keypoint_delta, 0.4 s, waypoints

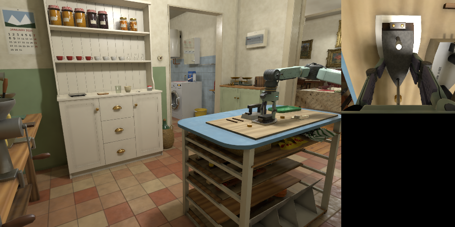R 606 290 1196, 1 100 1, -52 0 86, 55. Base. Camera 1129, -1 22 98, 100 3 0

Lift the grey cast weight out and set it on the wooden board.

R507388491494501506504501490 B500500500
